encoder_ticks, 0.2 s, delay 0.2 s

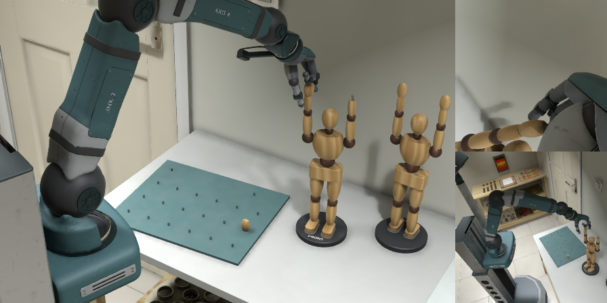R joints -4 19 99 20 -25, 659 40 387, 15 -25 -96, 91 40 4, 37, tips 15 11 124, 15 83 126, 6 44 71. Torso joints 626. Camera -395 -1052 1194, 51 67 -54, 80 -60 0
2004,2262,3176,2277,1761,37,15,11,124,15,83,126,6,44,71,626

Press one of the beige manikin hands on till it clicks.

2007,2298,3172,2271,1758,38,15,10,124,15,83,125,5,46,82,625
